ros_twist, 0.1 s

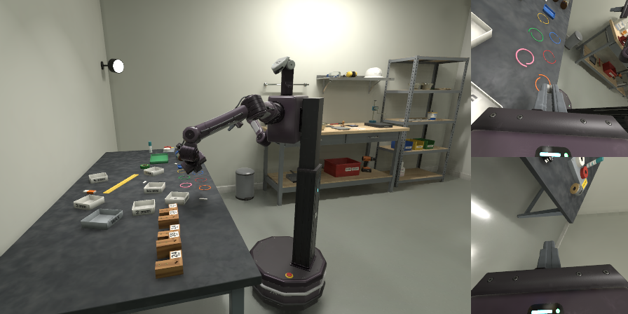R 651 -329 1049, 68 10 -73, 73 -3 68, 0. L 316 549 983, 37 -71 -60, -50 -70 52, 9. Base. Camera -453 1518 1359, 48 -84 -25, -87 -49 0

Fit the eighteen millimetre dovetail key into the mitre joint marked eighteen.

right_twist: {linear: {x: 0.000, y: 0.000, z: 0.000}, angular: {x: 0.00, y: 0.00, z: 0.00}}
right_gripper: {position: 0.000}
left_twist: {linear: {x: -0.011, y: 0.060, z: -0.004}, angular: {x: -0.15, y: 0.43, z: 0.50}}
left_gripper: {position: 0.000}
cmd_vel: {linear: {x: 0.000, y: 0.000}, angular: {z: 0.00}}
